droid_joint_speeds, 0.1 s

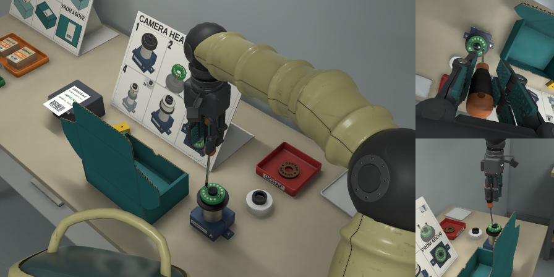R joints 148 -1 57 90 -28 -72 66, 603 221 1066, 0 2 -100, 8 100 2, 32. Torso joints 434. Camera -58 -207 1832, 60 39 -70, 54 -84 1

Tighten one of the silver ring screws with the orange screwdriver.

[0.34, -0.26, -0.45, 0.02, 0.58, 0.18, 1.69, 0.80, 0.006]
